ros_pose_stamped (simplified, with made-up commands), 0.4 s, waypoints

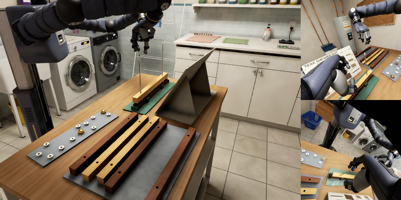R 537 -287 326, 0 1 -100, -61 79 1, 41, tips 15 19 124, 23 75 126, 6 74 125, -10 40 66, -21 39 60. L 556 -29 304, -25 -46 -85, -55 79 -26, 19, tips 17 -23 106, 17 -71 108, 6 -43 74, -10 -40 66, -21 -39 60. Base. Camera 501 -1196 550, 7 89 -46, 100 -9 -1
right_pose: {position: {x: 0.5366, y: -0.2870, z: 0.3264}, orientation: {x: -0.321, y: 0.947, z: 0.003, w: 0.001}}
right_gripper: {position: 0.0407}
right_thumb: {thumb_x: 0.0153, thumb_y: 0.0187, thumb_z: 0.1245}
right_index: {index_x: 0.0234, index_y: 0.0746, index_z: 0.1256}
right_middle: {middle_x: 0.0062, middle_y: 0.0742, middle_z: 0.1252}
right_ring: {ring_x: -0.0098, ring_y: 0.0405, ring_z: 0.0659}
right_little: {little_x: -0.0213, little_y: 0.0391, little_z: 0.0596}
left_pose: {position: {x: 0.5556, y: -0.0293, z: 0.3044}, orientation: {x: 0.259, y: -0.928, z: 0.193, w: 0.189}}
left_gripper: {position: 0.0190}
left_thumb: {thumb_x: 0.0171, thumb_y: -0.0231, thumb_z: 0.1062}
left_index: {index_x: 0.0168, index_y: -0.0708, index_z: 0.1081}
left_middle: {middle_x: 0.0063, middle_y: -0.0433, middle_z: 0.0741}
left_ring: {ring_x: -0.0100, ring_y: -0.0404, ring_z: 0.0658}
left_little: {little_x: -0.0211, little_y: -0.0389, little_z: 0.0597}
base: {forward: 0.0000, left: 0.0000, turn_left: 0.000}

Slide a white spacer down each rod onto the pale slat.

right_pose: {position: {x: 0.5362, y: -0.2870, z: 0.3269}, orientation: {x: -0.321, y: 0.947, z: 0.003, w: 0.001}}
right_gripper: {position: 0.0410}
right_thumb: {thumb_x: 0.0155, thumb_y: 0.0188, thumb_z: 0.1245}
right_index: {index_x: 0.0235, index_y: 0.0754, index_z: 0.1255}
right_middle: {middle_x: 0.0062, middle_y: 0.0741, middle_z: 0.1252}
right_ring: {ring_x: -0.0099, ring_y: 0.0405, ring_z: 0.0661}
right_little: {little_x: -0.0209, little_y: 0.0394, little_z: 0.0597}
left_pose: {position: {x: 0.5552, y: -0.0293, z: 0.3047}, orientation: {x: 0.259, y: -0.928, z: 0.193, w: 0.188}}
left_gripper: {position: 0.0194}
left_thumb: {thumb_x: 0.0171, thumb_y: -0.0230, thumb_z: 0.1062}
left_index: {index_x: 0.0168, index_y: -0.0709, index_z: 0.1081}
left_middle: {middle_x: 0.0063, middle_y: -0.0436, middle_z: 0.0735}
left_ring: {ring_x: -0.0100, ring_y: -0.0405, ring_z: 0.0658}
left_little: {little_x: -0.0209, little_y: -0.0389, little_z: 0.0598}
base: {forward: 0.0000, left: 0.0000, turn_left: -0.192}
